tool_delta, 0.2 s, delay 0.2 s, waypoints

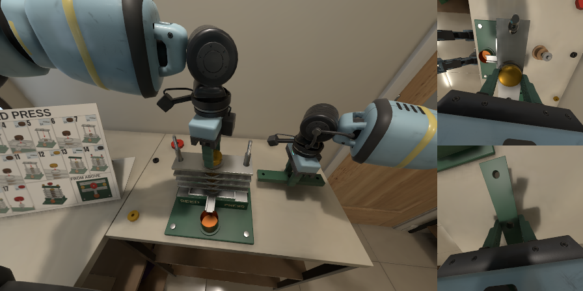R 231 393 283, 0 100 0, 10 0 99, 36. L -15 254 248, -1 100 0, 27 0 96, 46. Base. Head 5 42. Camera 450, 0 67 74, 100 0 0

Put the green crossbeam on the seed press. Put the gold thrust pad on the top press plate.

R499500498500500500485 L500500512500499500490 B500500500
